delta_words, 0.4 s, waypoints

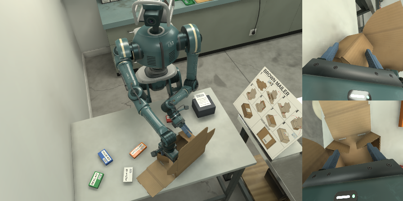R 6 1197 598, -1 100 -1, -65 0 76, 85. L 134 1197 753, 58 46 -67, -16 -75 -65, 82. Base. Camera 1284, -6 76 65, 100 8 0

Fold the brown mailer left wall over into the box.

R left 3 down 13 tipaway 0 open 1 L down 11 near 13 tipaway 15 cw 9 tipright 5 close 9 B500500500
